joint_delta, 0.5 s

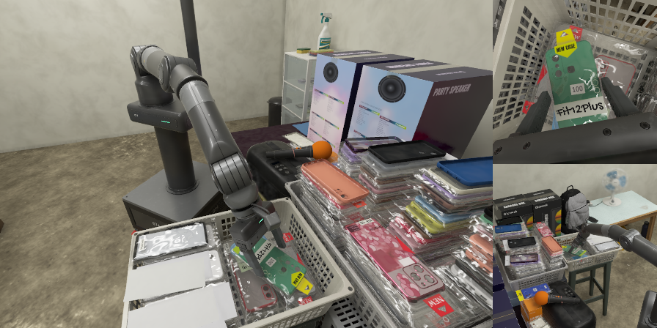R joints -60 83 -12 32 32 45 -36, 496 767 226, 4 43 -90, 98 -20 -5, 82. Camera 840 898 715, -74 -40 -53, -46 89 -3

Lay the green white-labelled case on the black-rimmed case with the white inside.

R517355536684533445328494
